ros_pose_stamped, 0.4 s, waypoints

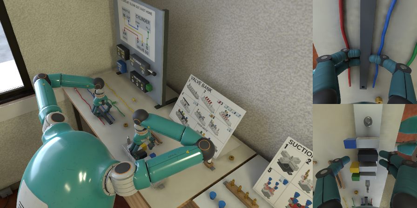R 323 -107 89, 5 1 -100, -97 23 -5, 69, tips 0 -45 145, 12 40 143, -12 42 143. L 447 358 -2, -1 0 -100, 97 -24 -1, 17, tips 0 18 128, 12 -16 130, -12 -16 130. Base. Camera -302 -701 1048, 61 50 -61, 64 -77 1
right_pose: {position: {x: 0.3227, y: -0.1074, z: 0.0893}, orientation: {x: -0.621, y: 0.783, z: -0.011, w: 0.023}}
right_gripper: {position: 0.0687}
right_thumb: {thumb_x: 0.0000, thumb_y: -0.0450, thumb_z: 0.1448}
right_index: {index_x: 0.0115, index_y: 0.0400, index_z: 0.1433}
right_middle: {middle_x: -0.0115, middle_y: 0.0416, middle_z: 0.1432}
left_pose: {position: {x: 0.4469, y: 0.3578, z: -0.0016}, orientation: {x: -0.788, y: -0.616, z: 0.003, w: 0.004}}
left_gripper: {position: 0.0167}
left_thumb: {thumb_x: 0.0000, thumb_y: 0.0176, thumb_z: 0.1282}
left_index: {index_x: 0.0115, index_y: -0.0163, index_z: 0.1296}
left_middle: {middle_x: -0.0115, middle_y: -0.0162, middle_z: 0.1296}
base: {forward: 0.0000, left: 0.0000, turn_left: 0.000}

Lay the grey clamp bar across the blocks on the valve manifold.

right_pose: {position: {x: 0.3755, y: -0.1865, z: 0.1110}, orientation: {x: -0.620, y: 0.784, z: 0.015, w: 0.042}}
right_gripper: {position: 0.0709}
right_thumb: {thumb_x: 0.0000, thumb_y: -0.0443, thumb_z: 0.1444}
right_index: {index_x: 0.0115, index_y: 0.0431, index_z: 0.1452}
right_middle: {middle_x: -0.0115, middle_y: 0.0434, middle_z: 0.1451}
left_pose: {position: {x: 0.4470, y: 0.3577, z: -0.0009}, orientation: {x: -0.788, y: -0.616, z: 0.003, w: 0.004}}
left_gripper: {position: 0.0016}
left_thumb: {thumb_x: 0.0000, thumb_y: 0.0047, thumb_z: 0.1222}
left_index: {index_x: 0.0115, index_y: -0.0058, index_z: 0.1252}
left_middle: {middle_x: -0.0115, middle_y: -0.0063, middle_z: 0.1256}
base: {forward: -0.0001, left: -0.0002, turn_left: 0.000}
